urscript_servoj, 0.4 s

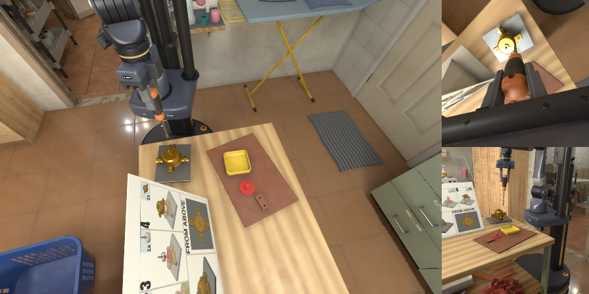R joints -25 9 81 1 86 -59, 404 163 1132, 7 4 -100, -99 10 -6, 31. Torso joints 462. Base. Camera 774 362 1507, -53 -3 -84, -7 100 0
servoj([-0.4347, 0.1554, 1.4061, 0.0096, 1.5021, -1.0365])
rq_move(183)
set_torso([0.462])
set_base([0.000, 0.000, 0.0000])

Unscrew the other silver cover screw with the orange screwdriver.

servoj([-0.4187, 0.2200, 1.3292, 0.0071, 1.5281, -0.2050])
rq_move(205)
